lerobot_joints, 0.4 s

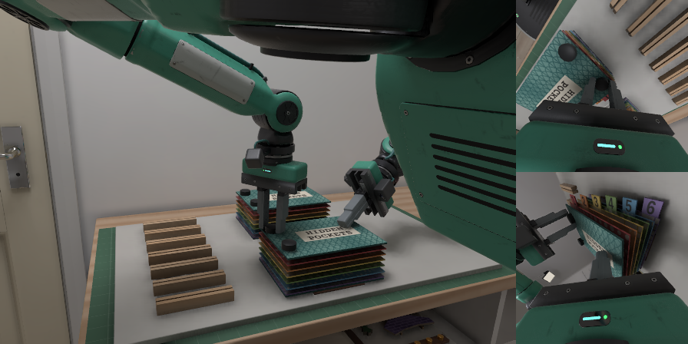R joints 40 39 -61 103 -71 66 30, 450 -35 940, -35 80 -49, -1 -53 -85, 0. L joints 97 30 -120 116 83 -64 -147, 473 109 942, 0 0 -100, 80 60 1, 25. Torso joints 724. Base. Camera -116 355 1211, 91 -33 -26, -34 -94 2
{"right_j1.pos": 40.4, "right_j2.pos": 38.9, "right_j3.pos": -60.9, "right_j4.pos": 102.9, "right_j5.pos": -70.9, "right_j6.pos": 65.6, "right_j7.pos": 30.0, "right_grip.pos": 0, "left_j1.pos": 97.0, "left_j2.pos": 30.3, "left_j3.pos": -119.8, "left_j4.pos": 116.0, "left_j5.pos": 83.3, "left_j6.pos": -63.9, "left_j7.pos": -147.4, "left_grip.pos": 23, "t1.pos": 723.5, "forward.pos": 0.0, "left.pos": 0.0, "turn_left.pos": 0.0}

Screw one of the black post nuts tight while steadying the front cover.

{"right_j1.pos": 40.4, "right_j2.pos": 38.8, "right_j3.pos": -61.1, "right_j4.pos": 102.7, "right_j5.pos": -71.2, "right_j6.pos": 65.6, "right_j7.pos": 30.2, "right_grip.pos": 0, "left_j1.pos": 97.0, "left_j2.pos": 30.2, "left_j3.pos": -119.8, "left_j4.pos": 115.9, "left_j5.pos": 83.4, "left_j6.pos": -63.9, "left_j7.pos": -149.0, "left_grip.pos": 33, "t1.pos": 723.0, "forward.pos": 0.1, "left.pos": 0.0, "turn_left.pos": 0.0}
